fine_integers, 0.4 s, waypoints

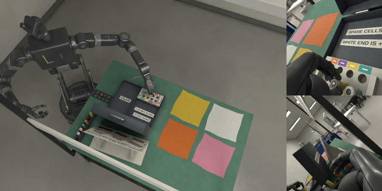R 388 -168 990, -10 99 0, 99 10 0, 36, tips 15 21 124, 24 72 125, 6 72 125, -10 40 66, -21 39 60. L 430 628 882, -1 4 -100, -99 -15 0, 13, tips 15 -32 124, 24 -58 126, 6 -61 125, -10 -43 56, -22 -42 51. Base. Camera 1252 339 2564, -43 12 -90, 30 95 -1
38809,-16756,99042,-11358,-12586,-11339,3624,1511,2113,12441,2381,7246,12539,637,7229,12486,-983,4046,6562,-2111,3879,5965,43033,62768,88242,-23584,20372,504,1258,1464,-3182,12439,2385,-5784,12560,582,-6098,12513,-994,-4300,5614,-2197,-4192,5092,0,0,0

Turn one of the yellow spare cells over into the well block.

38812,-16746,99017,-11350,-12587,-11345,3595,1523,2117,12443,2380,7260,12535,639,7218,12484,-985,4051,6568,-2082,3872,5972,43066,62876,87728,-23644,20428,535,0,1578,-4617,12024,2209,-5110,12291,564,-5228,12138,-1016,-4243,5595,-2162,-4193,5083,0,8,0
